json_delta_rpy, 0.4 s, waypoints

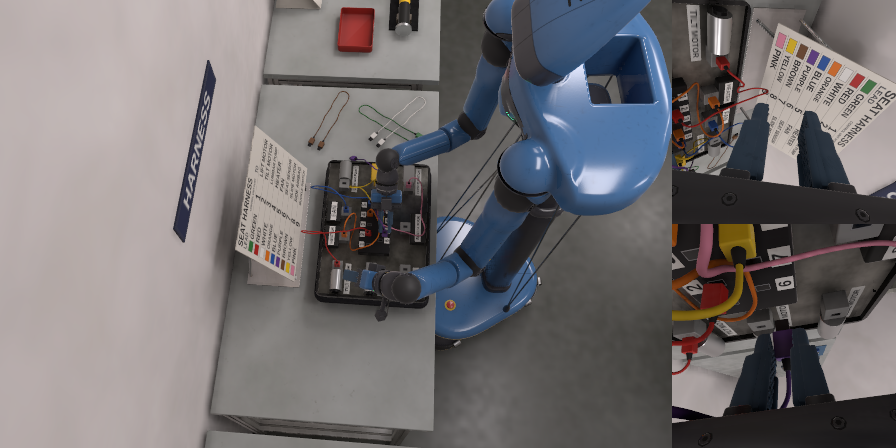R 385 113 184, 3 70 -72, -100 4 0, 17. L 483 333 352, 62 -38 -68, 76 8 65, 28. Base. Camera 447 891 1986, 5 -40 -91, -100 -2 -4

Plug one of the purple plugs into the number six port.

{"right": {"position": {"x": -3.4, "y": -0.5, "z": -32.8}, "rotation": {"roll": -0.1, "pitch": 0.0, "yaw": 0.2}, "grip": 0.00}, "left": {"position": {"x": -0.5, "y": -0.4, "z": 0.8}, "rotation": {"roll": -0.2, "pitch": 0.0, "yaw": 0.0}}, "base": {"forward": 0.0, "left": -0.1, "turn_left": 0.0}}
